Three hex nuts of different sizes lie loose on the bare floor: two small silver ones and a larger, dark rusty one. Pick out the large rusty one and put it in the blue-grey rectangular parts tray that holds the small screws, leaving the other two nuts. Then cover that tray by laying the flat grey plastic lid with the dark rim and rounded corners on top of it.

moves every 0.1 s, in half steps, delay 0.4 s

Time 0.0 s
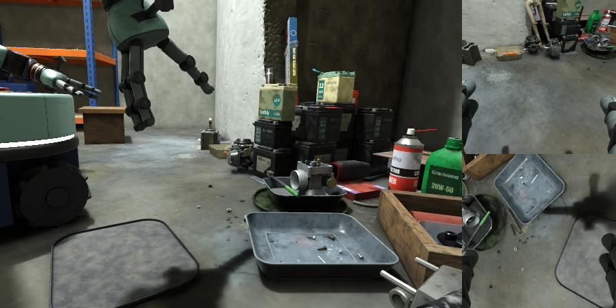C511 R477500355547588507449533421126t500425646i512574647m488574647e440417279 L373499491592539510512500401126t500575645i512426647m488426647e267441437

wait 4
R500498500
hold
L500498500
hold
hold
R500502502502504500500t500501500i500499500m500499500
R501508518516526504500t500509500i500491500m500491500
R503516535529548508500t500512500i500488500m500488500
R502520543535560509500t500511500i500489500m500489500
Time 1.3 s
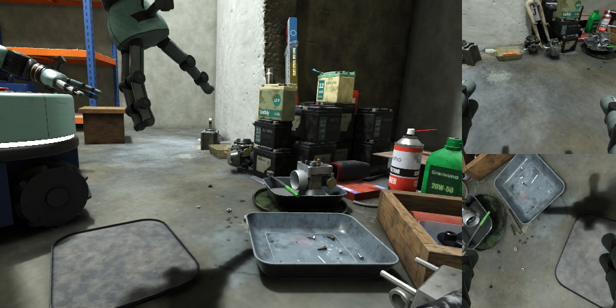C511 R477500355547588507449533421126t500425646i512574647m488574647e440417279 L373498491592539510512500401126t500575645i512426647m488426647e267441437

R502522543533560509500t500508499i500490499m500490499
R502522543535562509500t500507500i500489500m500489500
R502522543535562511500t500506500i500489500m500489500
R502522543533562511500t500506500i500488500m500488500
R502520543533562511500t500507499i500489496m500489496
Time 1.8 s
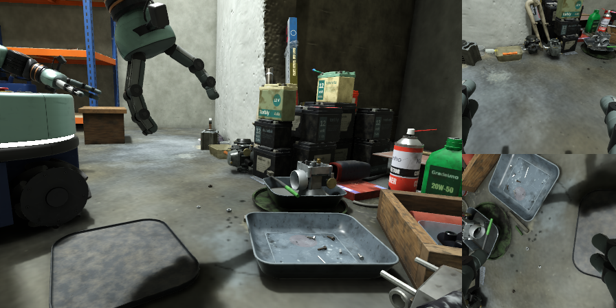C511 R478503361545589508427542445109t500436646i512562647m488562647e428431283 L373498491592539510512500401126t500575645i512426647m488426647e267441437

R502520543533562511500t500508500i500489492m500489492
R502522541533560513500t500508500i500487485m500487485
R502522543531562512500t500509497i500488487m500488487
R502520543531562512500t500509494i500489492m500489492
R502520543530562514500t500509490i500490497m500490497
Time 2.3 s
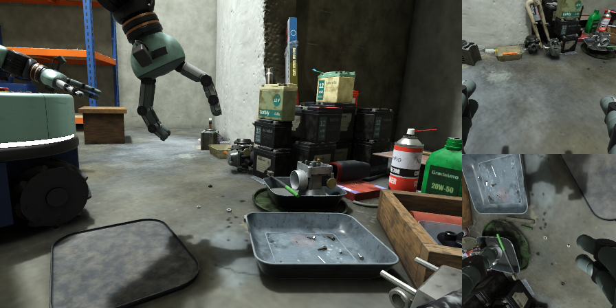C511 R478509373542590511409541508082t500446646i512545646m488545646e415448297 L373499491592539510512500401126t500575645i512426647m488426647e267441437

R502522541530562514500t500512486i500489499m500489499
R502522543530564514500t500511489i500494499m500494499
R502522543530564514500t500508494i500495500m500495500
R504520543528564514500t500506498i500497500m500497500
R504520541528564516500t500505500
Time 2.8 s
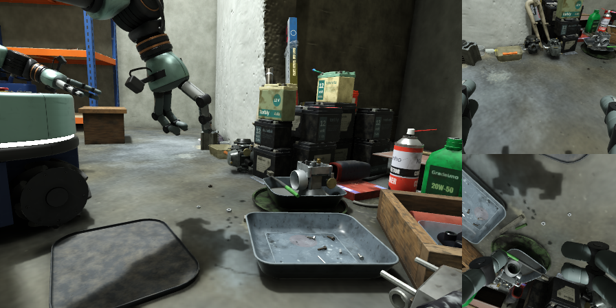C511 R478515384538591514428520566050t500460640i512527631m488527631e410457312 L373499491592539510512500401126t500575645i512426647m488426647e267441437

R502520543528564516500t500505500
R500522542528564518500
R502522543526564518500t500505499i500498499m500498499
R504520543526564518500t500501500i500499500m500499500
R502520543526566518500t500503499i500497499m500497499
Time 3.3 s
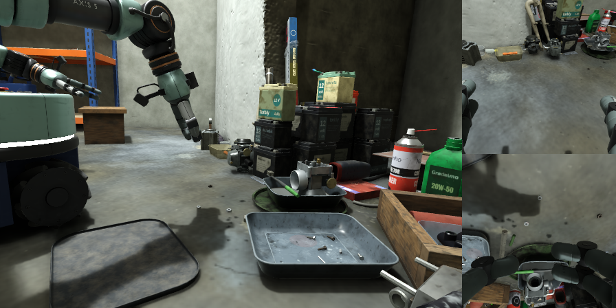C511 R479521396534592517477491597029t500473629i512519631m488519631e408462325 L373499491592539510512500401126t500575645i512426647m488426647e267441437

R502520541524564518500t500502500i500501500m500501500
R502522543524564518500i500499500m500499500
R502522543524566518500i500502501m500502501
R502520541523566520500t500501501
R502520543523566520500
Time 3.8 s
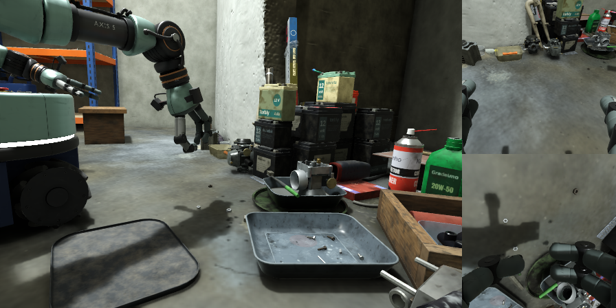C511 R479527406530593520532471590023t500478629i512518630m488518630e409464337 L373499491592539510512500401126t500575645i512426647m488426647e267441437

R502520541523564520500
R502520543521564521500
R502520543521564521500
R504520543521566521500
R502520541519564521500
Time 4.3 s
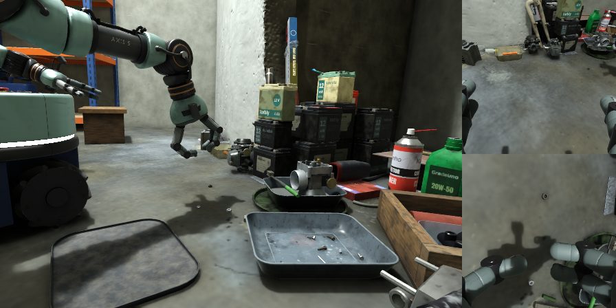C511 R480533418527594522581466548021t500480629i512518631m488518631e412464348 L373499491592539510512500401126t500575645i512426647m488426647e267441437

R502518539517560521500
R501512524512538514500
R501502508505514505500
hold
hold
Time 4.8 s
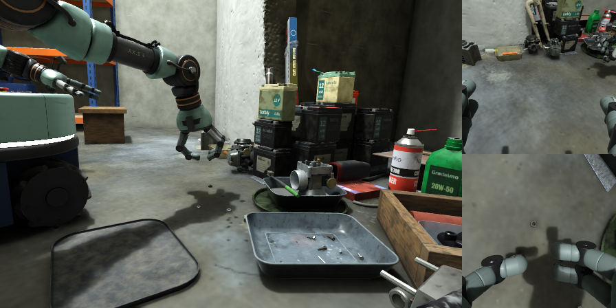C511 R481539430522594525597482481021t500480630i512519631m488519631e417463358 L373499491592539510512500401126t500575645i512426647m488426647e267441437

hold
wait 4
R500502498 L500504500
R500516498e500518500 L500516500e500518500
R500530500e500534500 L500528500e498532502
R500534500e498540500 L500532500e496536501
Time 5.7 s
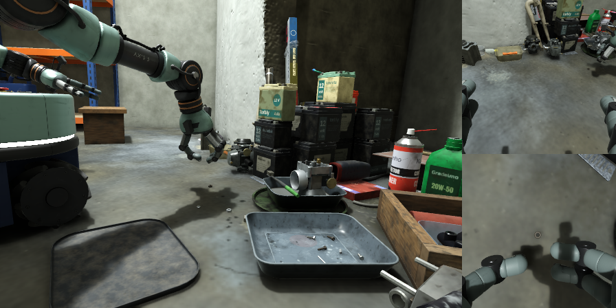C511 R481541434521594527593489464021t500480630i512519631m488519631e419462361 L373499491592539510512500401126t500575645i512426647m488426647e267441437

R500522502e498528500 L500522498e498526502
hold
hold
hold
hold
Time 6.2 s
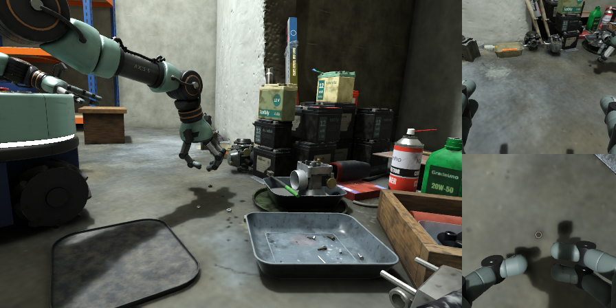C511 R481547433521594527593489464021t500480630i512519631m488519631e419468360 L373504491592539511512500401126t500575645i512426647m488426647e267447437

hold
R508518513
R517536525
R518538527
R513534522
R510528516
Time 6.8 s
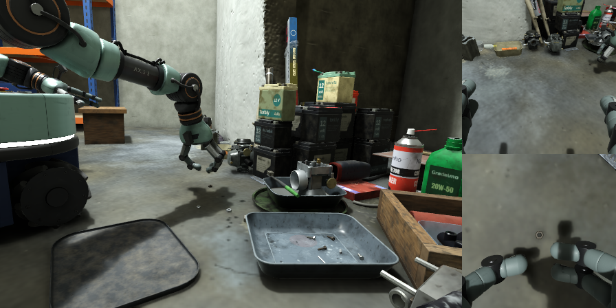C511 R481548434521594527593489464021t500480630i512519631m488519631e419470361 L373506491592539510511500401126t500575645i512426647m488426647e267448437

R505524509
R502518502
R500514500
hold
hold
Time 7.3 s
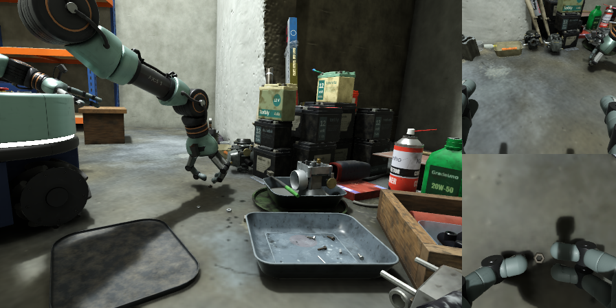C511 R484557439521594526593489464021t500480630i512519631m488519631e427466370 L373506491592539510512500401126t500575645i512426647m488426647e267448437

R500500498
hold
hold
Rt500504500i500495500m500496500
Rt500505500m500495500
Rt500505500i500495500m500495500
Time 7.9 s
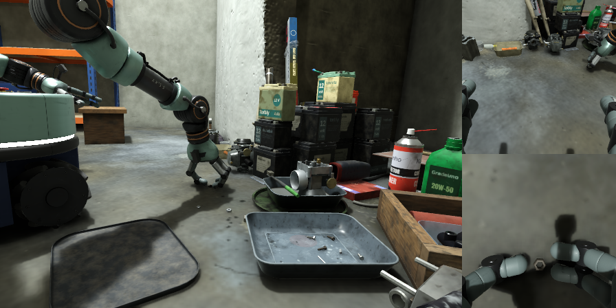C511 R485561440521594527593489464021t500480630i512519631m488518631e429465372 L373506491592539510512500401126t500575645i512426647m488426647e267448437

Rt500504500i500495500m500495500
Rt500503500i500495500m500495500
Rt500503500i500495500m500495500
Rt500504500i500495500m500495500
Ri500495499m500495500
Rt500500499i500499499m500499500
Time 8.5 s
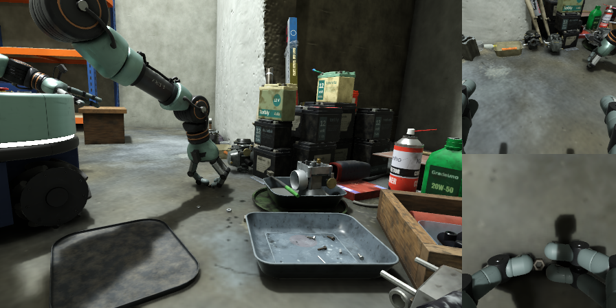C511 R485561440521594527593489464010t500486630i512512631m488513631e429465372 L373506491592539510512500401126t500575645i512426647m488426647e267448437

Rt500502498i500499499m500498499
Rt500503497m500497498
R498502502i500498499m500496498
hold
Rm500496499
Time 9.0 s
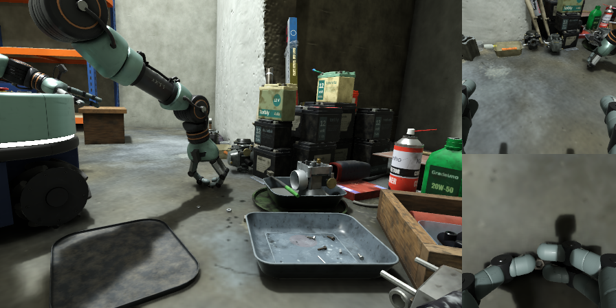C511 R485560440521594527593489464003t500488631i512507630m488511631e429465372 L373506491592539510512500401126t500575645i512426647m488426647e267448437

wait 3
R498494500
R498486500
R502478500
R502474500t500502499i500501500
R502470500
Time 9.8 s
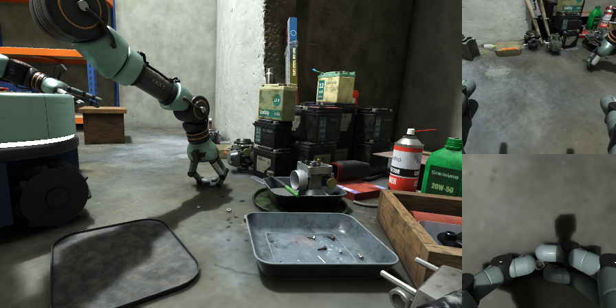C511 R485561440521594526593489464003t500489629i512505629m488511630e429464372 L373506491592539510512500401126t500575645i512426647m488426647e267448437

R500470500
R500478502
hold
hold
hold
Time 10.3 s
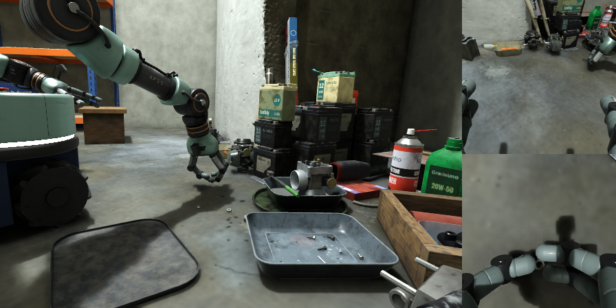C511 R484556440521594527593489464003t500488630i512506629m488511631e426466369 L373506491592539510512500401126t500575645i512426647m488426647e267448437

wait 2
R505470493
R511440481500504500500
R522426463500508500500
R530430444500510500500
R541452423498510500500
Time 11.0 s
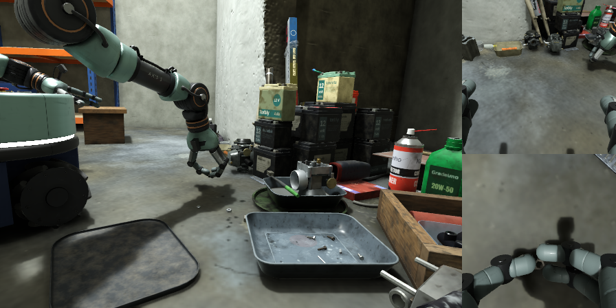C511 R484553440521594527593489464003t500488630i512506629m488511631e425467368 L373506491592539510512500401126t500575645i512426647m488426647e267448437

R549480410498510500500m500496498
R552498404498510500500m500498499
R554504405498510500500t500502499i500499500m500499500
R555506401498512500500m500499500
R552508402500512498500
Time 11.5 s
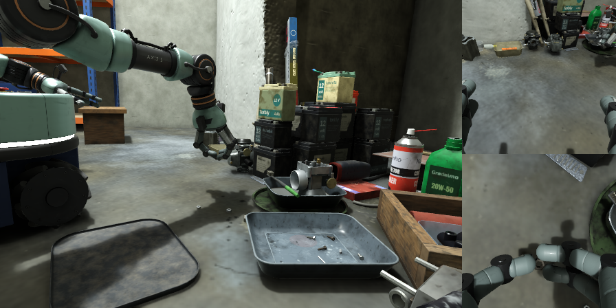C511 R490538430523594525590489459003t500488630i512506629m488511631e424469356 L373506491592539510512500401126t500575645i512426647m488426647e267448437

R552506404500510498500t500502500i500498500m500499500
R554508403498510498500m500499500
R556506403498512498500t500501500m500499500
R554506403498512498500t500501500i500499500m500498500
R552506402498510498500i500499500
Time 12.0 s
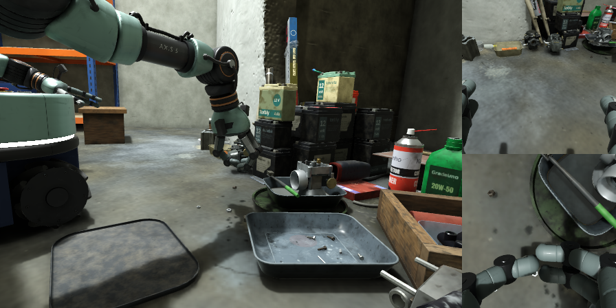C511 R505538402526594521585488449000t500491628i512505629m488507629e434467336 L373506491592539510512500401126t500575645i512426647m488426647e267448437

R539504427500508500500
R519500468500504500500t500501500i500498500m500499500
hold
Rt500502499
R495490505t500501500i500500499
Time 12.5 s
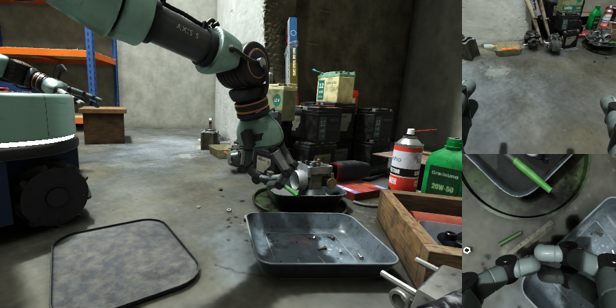C511 R519540379529594517580486442000t500493628i512504630m488506629e444460320 L373506491592539510511500401126t500575645i512426647m488426647e267448437

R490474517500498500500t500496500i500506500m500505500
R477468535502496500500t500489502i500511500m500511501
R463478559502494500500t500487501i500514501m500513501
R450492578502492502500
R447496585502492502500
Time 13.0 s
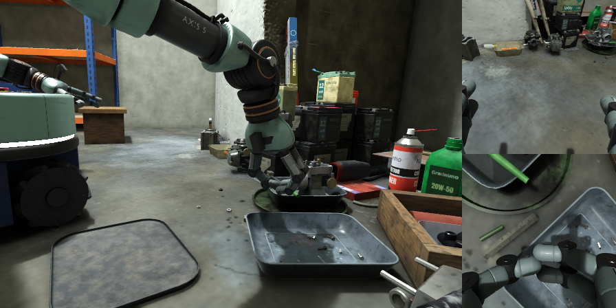C511 R522540373530594517578486440000t500494628i512503630m488505630e445458318 L373506491592539510512500401126t500575645i512426647m488426647e267448437

R445498587500492500500
R448498583500492500500
R448498583502490502500
R445498585502490502500
R446498583502492500500
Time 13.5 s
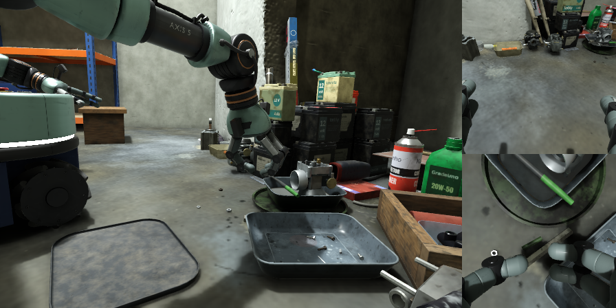C511 R512536389527594520582488444020t500481630i512517631m488518631e439463325 L373506491592539510512500401126t500575645i512426647m488426647e267448437

R445500585502492500500
R450510580502492500500
R458530565502492500500
R469546548
R482554524
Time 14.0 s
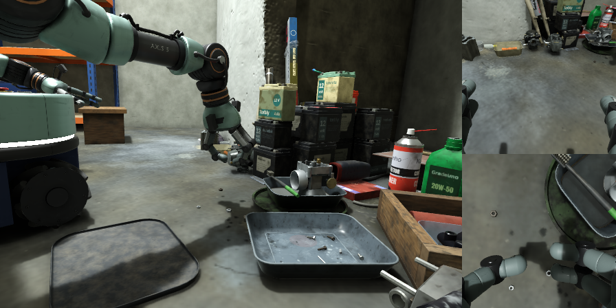C511 R497536411525594522586489451021t500480630i512518631m488518631e428469342 L373506491592539510512500401126t500575645i512426647m488426647e267448437

R495544507
R500524500
hold
hold
R510518512500498500500
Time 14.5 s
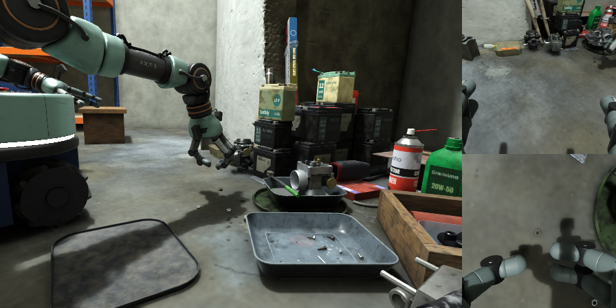C511 R488545426524594524589489455021t500480630i512518631m488518631e422470355 L373506491592539510512500401126t500575645i512426647m488426647e267448437

R519536525500496500500
R520540529500496500500
R517534523500496500500
R512530516
R507524507
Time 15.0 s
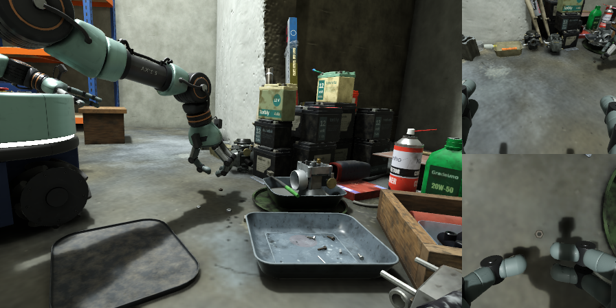C511 R489549427524594524589489456021t500480630i512518631m488518631e424469358 L373506491592539510512500401126t500575645i512426647m488426647e267448437

R502520502
R500514500
R500506500
hold
hold
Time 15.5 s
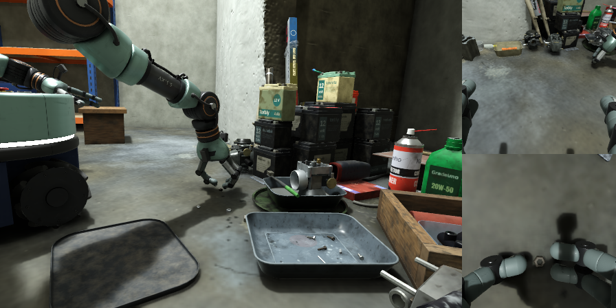C511 R492559433523594525590489458021t500480630i512518631m488518631e432465367 L373506491592539510512500401126t500575645i512426647m488426647e267448437

Rt500506500i500495500m500495500
hold
Ri500495500
Rt500504500i500495500m500495500
Ri500495500
Rt500503500i500495500m500496501
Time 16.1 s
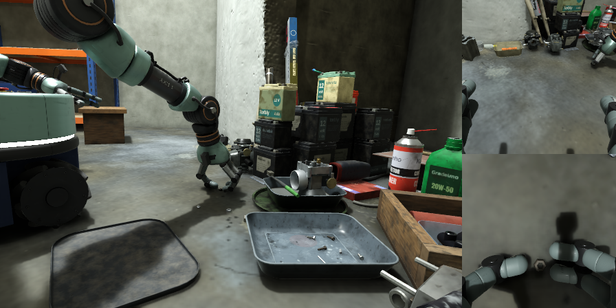C511 R493561433523594525590489458017t500482629i512516631m488517630e433465368 L373506491592539510512500401126t500575645i512426647m488426647e267448437

Rt500503500i500495500m500496501
Rt500504500i500495500m500496501
R498502500t500499500i500499500m500499500
Rt500501498i500499499m500498499
Rt500502497i500499498
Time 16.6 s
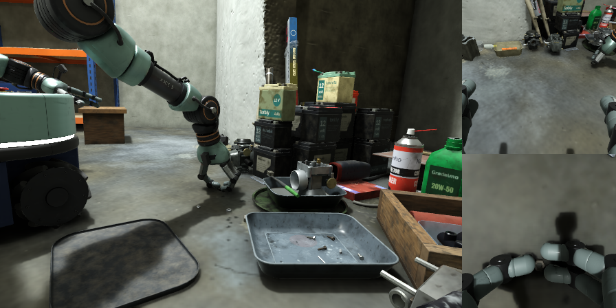C511 R493561433523594525590489458005t500488630i512509631m488512630e433465368 L373506491592539510512500401126t500575645i512426647m488426647e267448437

hold
R498498500t500503498m500497499
R498490500t500503499i500499500
R500482500t500502499
R502474500t500501500i500500501m500497499
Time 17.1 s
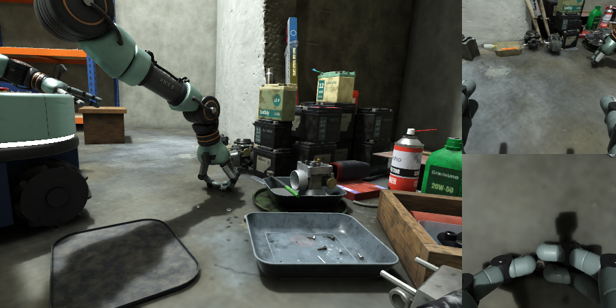C511 R493561433523594525590489458003t500489629i512506630m488511630e433465368 L373506491592539510512500401126t500575645i512426647m488426647e267448437

R500472500
R500468500
R500474500t500502499
hold
hold
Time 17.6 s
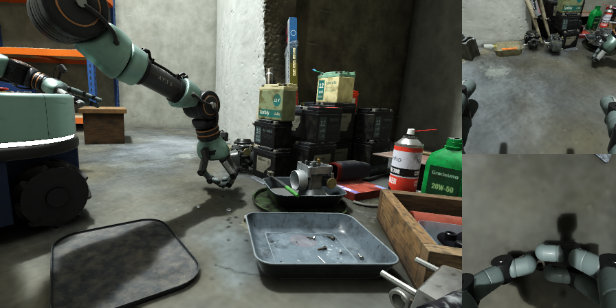C511 R492558433523594525590489458002t500489629i512505629m488512630e431466367 L373506491592539510512500401126t500575645i512426647m488426647e267448437

hold
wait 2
R505472495
R508446485500502500500
R515430468500506500500
R524428449500508500500
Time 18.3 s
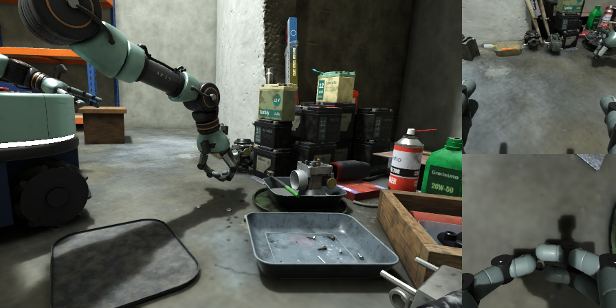C511 R492553433523594525590489458003t500489630i512505630m488511630e429467364 L373506491592539510512500401126t500575645i512426647m488426647e267448437

R536448430498508498500
R542476419498508500500t500503499m500497499
R545494410498510500500t500502499
R546502406498510500500
R546508406500510498500
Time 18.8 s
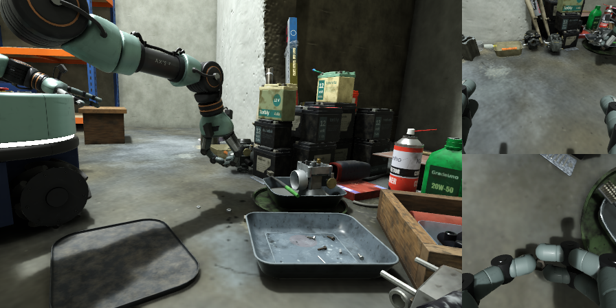C511 R496540426524594524588489455003t500489630i512505630m488511630e428469356 L373506491592539510512500401126t500575645i512426647m488426647e267448437

R547508410500508498500
R548508408498508500500
R546506408498510500500
R546506408498510498500
R546506408498510498500
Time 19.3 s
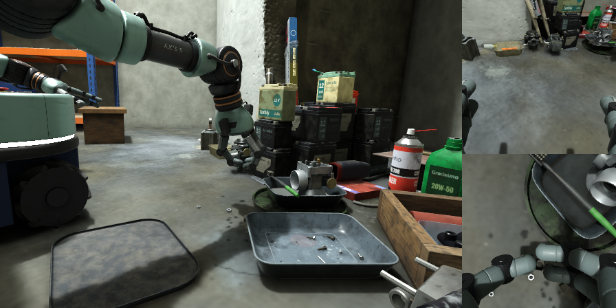C511 R508538403527594521584487448002t500489630i512505630m488511631e435467337 L373506491592539510512500401126t500575645i512426647m488426647e267448437

R548506408500508498500
R545510410500508498500
R540522417498508498500
R535538426498508500500
R525550451500506500500
